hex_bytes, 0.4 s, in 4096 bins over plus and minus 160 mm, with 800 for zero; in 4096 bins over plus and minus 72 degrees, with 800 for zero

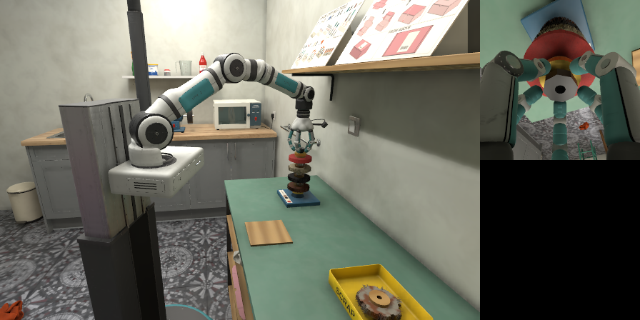R 291 324 1214, 0 100 0, -94 0 -35, 46, tips 0 -31 147, 30 -10 147, 18 26 147, -18 25 147, -30 -10 147. Base. Camera 1413, 0 30 95, 100 0 0

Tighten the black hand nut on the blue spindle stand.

7FE8058067FD801821C6E8008497FF7C380E8017E07CA8018337BA800846819800800800800
